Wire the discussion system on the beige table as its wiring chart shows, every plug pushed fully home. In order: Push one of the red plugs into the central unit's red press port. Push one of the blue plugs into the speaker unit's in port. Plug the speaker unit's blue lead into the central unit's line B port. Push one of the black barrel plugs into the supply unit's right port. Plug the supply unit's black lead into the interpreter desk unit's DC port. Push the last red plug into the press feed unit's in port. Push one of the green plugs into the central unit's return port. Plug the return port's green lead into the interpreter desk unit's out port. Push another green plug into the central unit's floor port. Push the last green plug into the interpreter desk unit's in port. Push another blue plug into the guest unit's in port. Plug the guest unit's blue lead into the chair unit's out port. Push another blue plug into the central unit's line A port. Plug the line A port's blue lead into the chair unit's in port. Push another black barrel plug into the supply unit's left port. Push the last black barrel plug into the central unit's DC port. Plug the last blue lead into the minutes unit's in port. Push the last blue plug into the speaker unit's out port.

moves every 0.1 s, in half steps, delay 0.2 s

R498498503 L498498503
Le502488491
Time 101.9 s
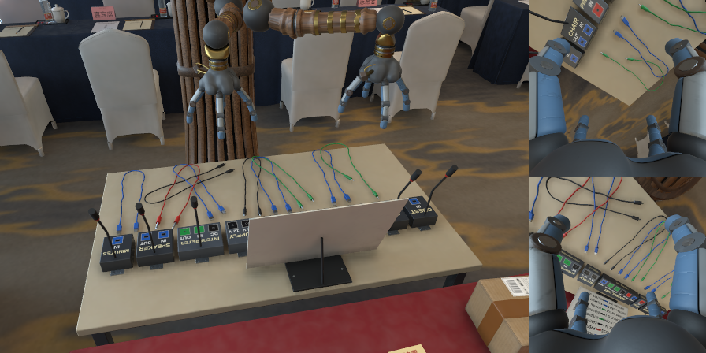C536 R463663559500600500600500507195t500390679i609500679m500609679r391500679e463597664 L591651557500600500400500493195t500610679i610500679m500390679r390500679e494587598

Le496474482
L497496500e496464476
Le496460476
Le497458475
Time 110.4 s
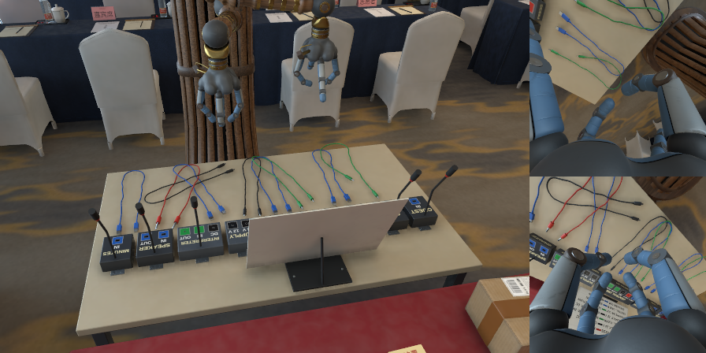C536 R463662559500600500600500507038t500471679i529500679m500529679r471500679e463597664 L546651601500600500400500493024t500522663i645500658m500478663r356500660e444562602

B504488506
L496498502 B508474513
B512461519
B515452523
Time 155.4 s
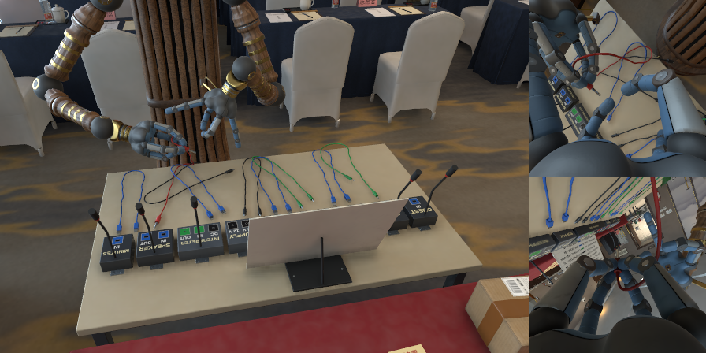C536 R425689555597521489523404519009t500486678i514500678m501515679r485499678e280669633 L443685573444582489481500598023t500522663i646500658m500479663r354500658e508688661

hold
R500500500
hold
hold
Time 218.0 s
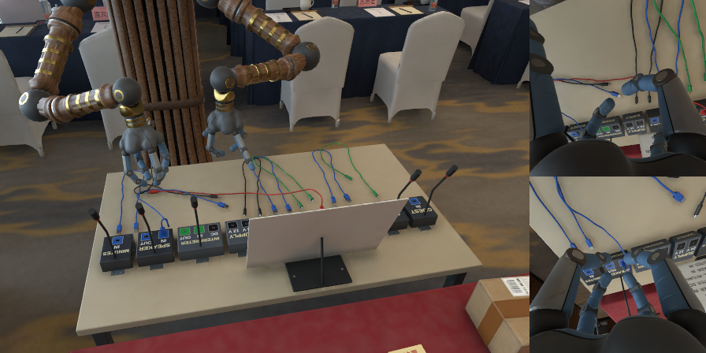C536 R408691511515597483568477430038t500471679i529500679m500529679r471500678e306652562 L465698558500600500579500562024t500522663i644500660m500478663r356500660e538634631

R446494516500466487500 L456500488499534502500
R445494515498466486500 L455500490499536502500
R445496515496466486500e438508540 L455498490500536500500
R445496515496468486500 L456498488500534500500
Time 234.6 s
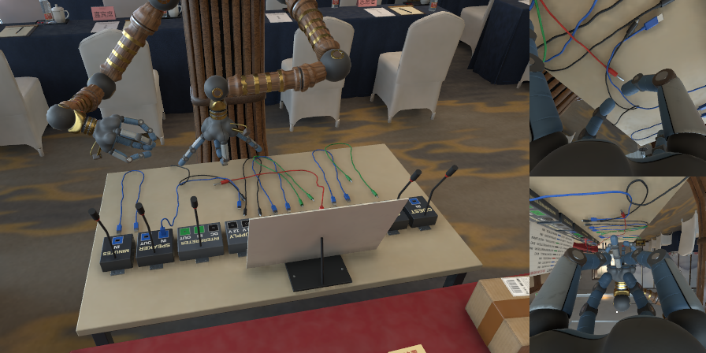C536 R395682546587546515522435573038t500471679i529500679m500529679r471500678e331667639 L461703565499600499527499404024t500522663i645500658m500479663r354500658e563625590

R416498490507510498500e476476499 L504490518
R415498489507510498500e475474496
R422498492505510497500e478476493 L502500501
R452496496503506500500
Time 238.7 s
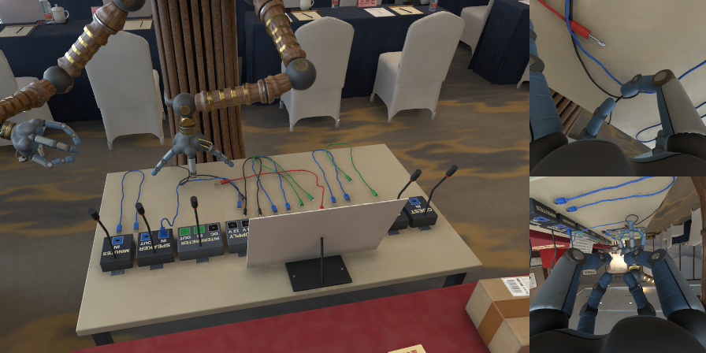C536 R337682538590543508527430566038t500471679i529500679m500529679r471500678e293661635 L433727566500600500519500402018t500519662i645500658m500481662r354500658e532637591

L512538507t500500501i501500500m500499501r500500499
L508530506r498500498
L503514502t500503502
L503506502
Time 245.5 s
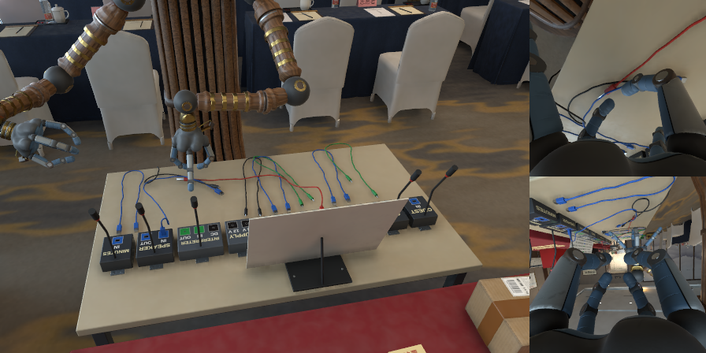C536 R338682538590543508527430566038t500471679i529500679m500529679r471500678e293660635 L432723570499600500599501514024t500522663i646500657m500478663r360500663e530661609

L533490506500466500500
L533490503500464500500
L533490503500464500500e517502514
L532490505501466498500e527484498
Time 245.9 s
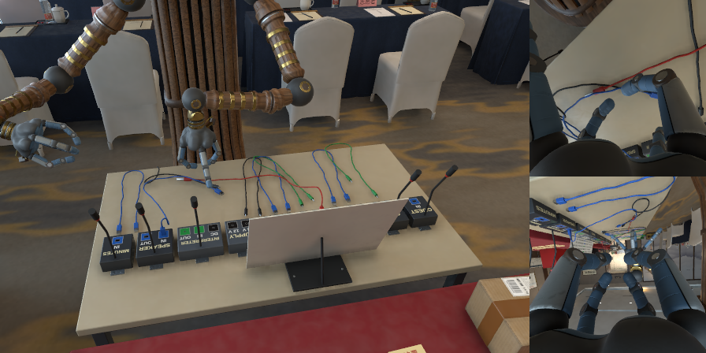C536 R338682538590543508527430566038t500471679i529500679m500529679r471500678e293661635 L439722571499600500593501538024t500522663i646500657m500478663r360500663e534663614

L533490503501466498500e523490503
L533490503500464500500e526488505
L533490506500464500500e528484504
L535490504501464498500e525488507
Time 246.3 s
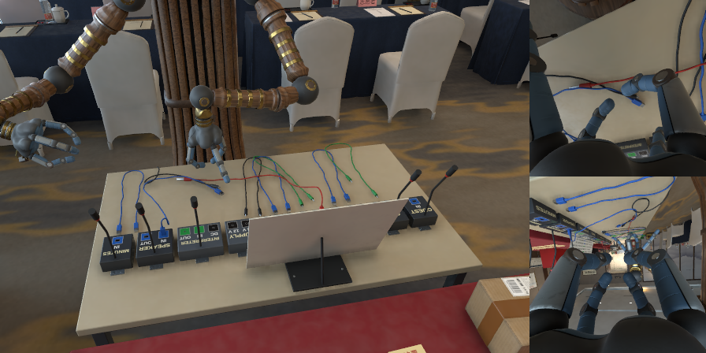C536 R338682538590543508527430566038t500471679i529500679m500529679r471500678e293661635 L447719571499600500576500565024t500522663i646500657m500478663r360500663e541662617

L533490503500464500500e527482501
L533490503500466500500e526486505
L535490504500466500500e524488509
L533490506500464500500e528480504
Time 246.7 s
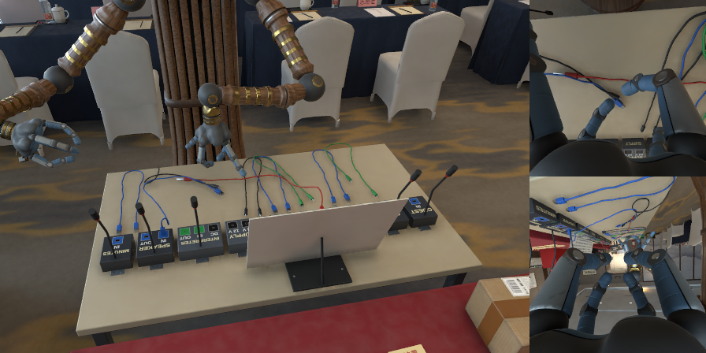C536 R338682538590543508527430566038t500471679i529500679m500529679r471500678e293661635 L453717571500600500558501582024t500522663i646500657m500478663r360500663e546660618

L535490504500464500500e523488510
L533490503502466501500e518500516
L532490505502466501500e525486507
L532490505501464498500e523484506
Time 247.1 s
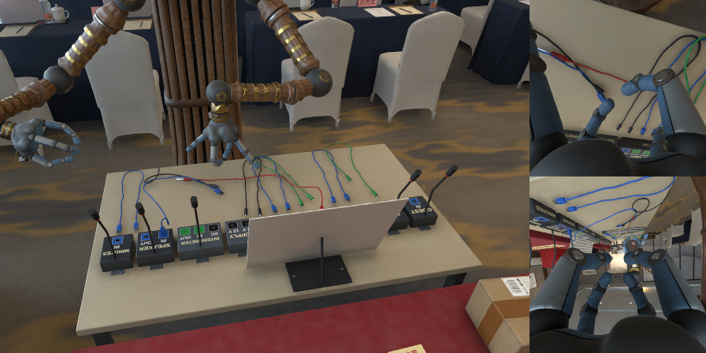C536 R338682538590543508527430566038t500471679i529500679m500529679r471500678e293661635 L461715572500600499530501595024t500522663i646500657m500478663r360500663e553657623

L535490504501464498500e516498518
L535490504500464500500e523488513
L526492503500474500500e526476500
L513496503500488500500e512484494
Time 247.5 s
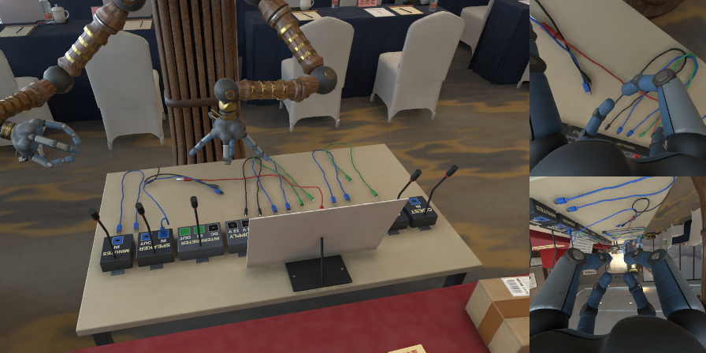C536 R338682538590543508527430566038t500471679i529500679m500529679r471500678e293661635 L468713572500600500502500600024t500522663i646500657m500478663r360500663e559655626

hold
hold
hold
R541498509496494499500 L494494485500516500500
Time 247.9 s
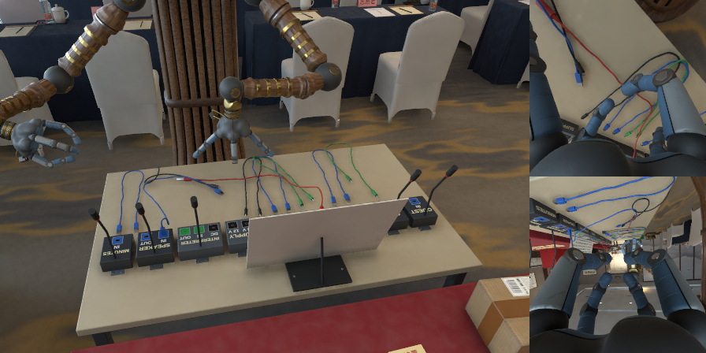C536 R338682538590543508527430566038t500471679i529500679m500529679r471500678e293661635 L471713573500600500493500600024t500522663i646500657m500478663r360500663e560653625

R580498515493490499500e524522499 L488490467500530500500
R597500516493488499500e527524495 L487488462500532500500
R593498518493486499500e526522493 L487488464500532500500
R593498518491486498500e527524491 L484488465499534502500
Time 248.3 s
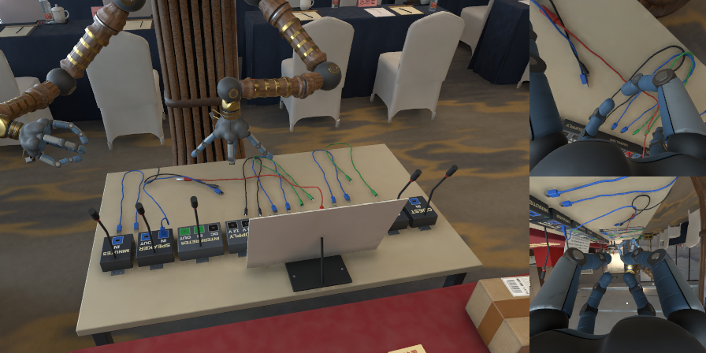C536 R349682540590543511524432569038t500471679i529500679m500529679r471500678e297665635 L469711568500600500508500600024t500522663i646500657m500478663r360500663e559648618

R590496518491488498500e529522490 L486488463499534502500
R593498518491488498500e530520488 L486488463500532500500
R593498518492488497500e530518485 L486488463499532502500
R593500518492488497500e529518482 L484488465499532502500
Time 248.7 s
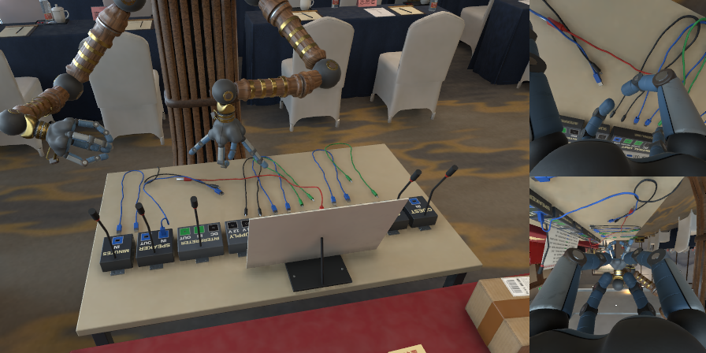C536 R369682543588543518516436575038t500471679i529500679m500529679r471500678e303670633 L466709559500600501533499594024t500522663i646500657m500478663r360500663e555641609

R593498518491488498500e529516480 L487488464497532500500
R593496518492488497500e531514476 L486496466499534502500
R586498517492488497500e529512477 L489504469500532500500
R553500511 L490524477500522500500
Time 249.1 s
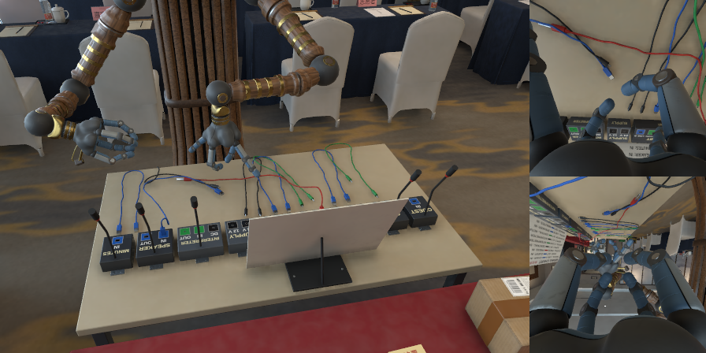C536 R390682547587543524507441580038t500471679i529500679m500529679r471500678e310673630 L462707551500600500556500583024t500522663i646500657m500478663r360500663e552635602

R516498505498498499500 L494544485497512500500
L498566493
L500576500e487530510
L500550503499500502500
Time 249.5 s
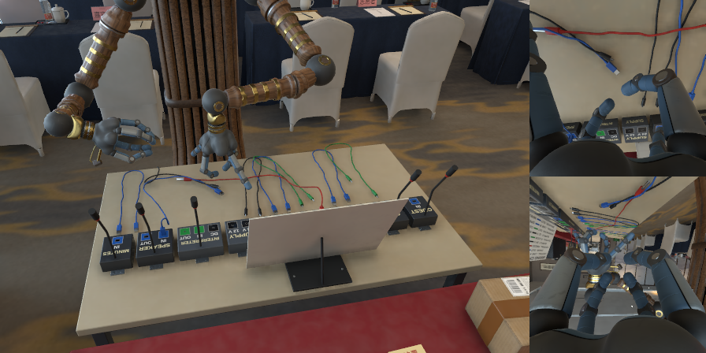C536 R399682548586543527502443582038t500471679i529500679m500529679r471500678e312674628 L460714545500600500568500573024t500522663i646500657m500478663r360500663e548638600

L503514502
hold
hold
L499526504500498500500
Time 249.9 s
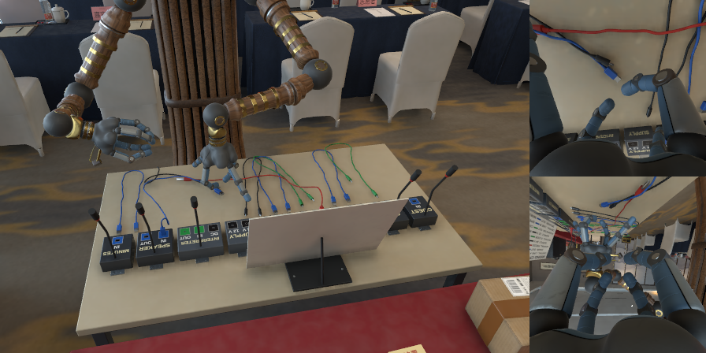C536 R399682548586543527502443582038t500471679i529500679m500529679r471500678e312674628 L460723545500600500568500573024t500522663i646500657m500478663r360500663e547640601

L499552507500496500500
L499556507
L501546506
L501536506500498500500
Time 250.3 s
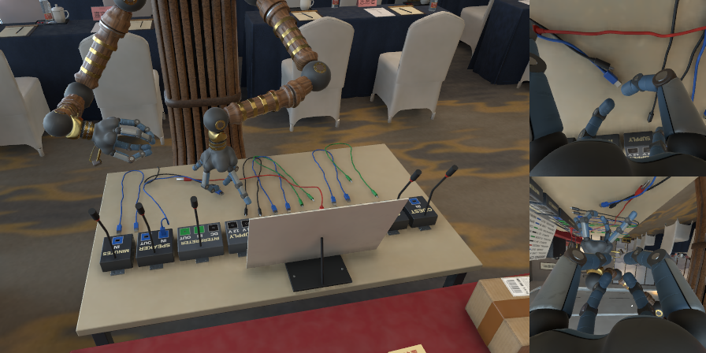C536 R399682548586543527503443582038t500471679i529500679m500529679r471500678e312674628 L460731546500600500567500575024t500522663i646500657m500478663r360500663e545644603

L500528503e492508501
L499516504r494500494e496502499
Lr494499494
Lt500496501m500504501r495499495
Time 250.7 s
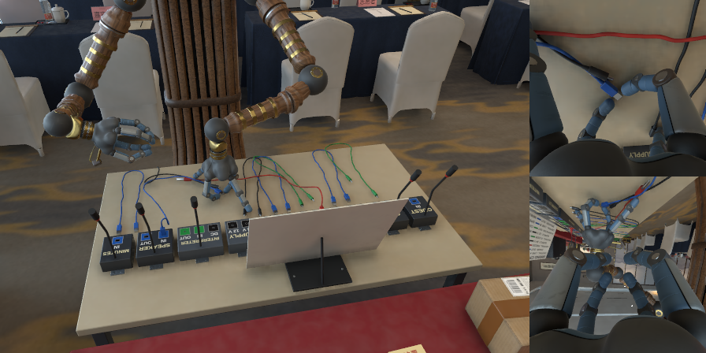C536 R399682548586543527503443582038t500471679i529500679m500529679r471500678e312674628 L459738546500600500566500575023t500521662i646500657m500478662r359501662e544646604

hold
L500506503
Lt500497501m500503501
Lt500497501m500503501
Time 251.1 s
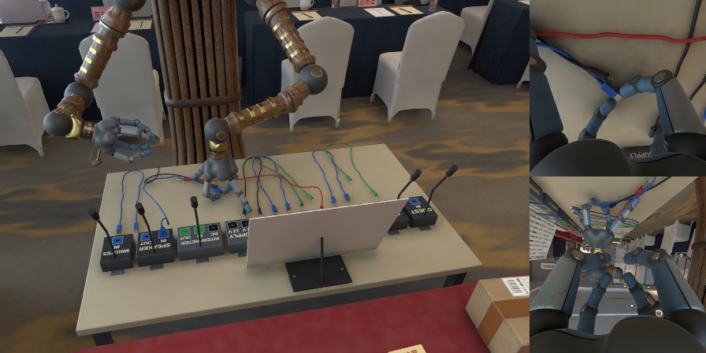C536 R399682548586543527502443582038t500471679i529500679m500529679r471500678e312674628 L459738546500600500566500575015t500517662i647500657m500482662r359500661e544646604

Lt500497501m500503501
Lt500499501m500503501
Lt500496497i497500503m500508495r497500498
Lt500489492i493500506m500517487r501500500
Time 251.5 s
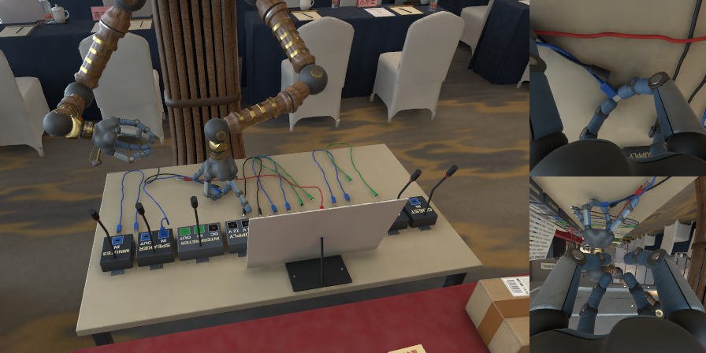C536 R399682548586543527502443582038t500471679i529500679m500529679r471500678e312674628 L459738546500600500566500575009t500514662i647500657m500485662r359500662e544646604

Lt500484487m500523479r505500504
Li492500507m501522481r508500506
Lt500486489
hold
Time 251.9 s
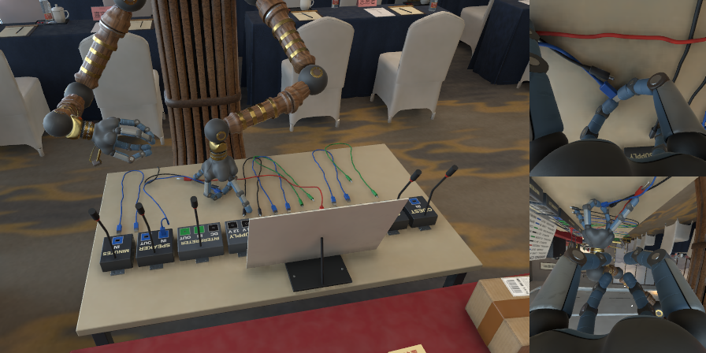C536 R399682548586543527503443582038t500471679i529500679m500529679r471500678e312674628 L459738546500600501566500575005t500512660i645500658m499487660r358500661e544647604

Li490500508r508500506
hold
hold
hold
